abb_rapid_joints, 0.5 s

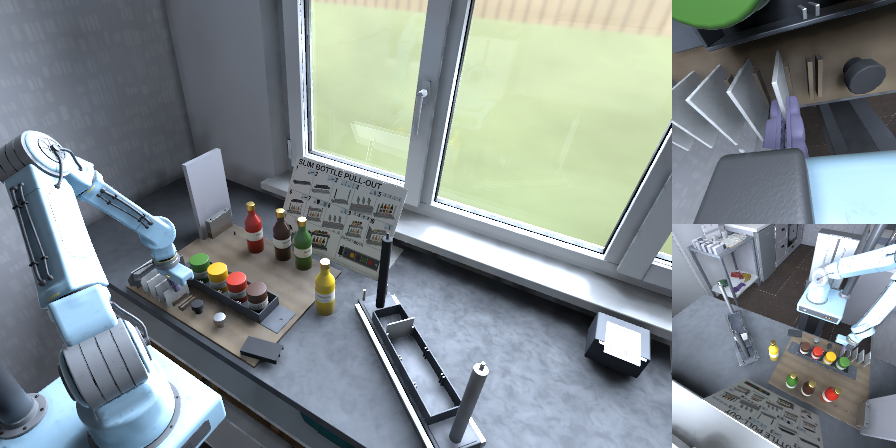R joints -72 52 -38 123 59 36 -29, 368 286 66, 0 0 -100, 1 -100 0, 3. Torso joints 587. Base. Camera -80 -539 886, 69 43 -58, 54 -84 1
MoveAbsJ [-72.1,51.5,-38.2,122.7,58.7,36.3,-28.5], vmax, fine, tool0;
g_MoveTo 2.5;
Set_torso [587.1];
Set_base [0.0,0.0,0.0];

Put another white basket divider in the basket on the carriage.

MoveAbsJ [-75.4,46.5,-44.5,123.8,50.0,41.6,-25.1], vmax, fine, tool0;
g_MoveTo 0.0;
Set_base [0.0,0.1,0.0];
